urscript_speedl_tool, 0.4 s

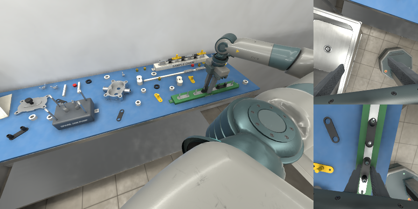R 296 500 545, 0 100 0, 32 0 -95, 27. L -618 223 -123, 0 100 0, 72 0 70, 128. Base. Head -44 49. Camera 529, 0 76 65, 100 0 0

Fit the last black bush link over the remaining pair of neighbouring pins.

speedl(in_tool([0.000, 0.000, -0.013, 0.00, 0.00, 0.00]), a=5) # right
rq_move(182) # right
speedl(in_tool([0.000, 0.000, 0.000, 0.00, 0.00, 0.00]), a=5) # left
rq_move(0) # left
set_base([0.000, 0.000, 0.000])
set_head([0.00, 0.00])
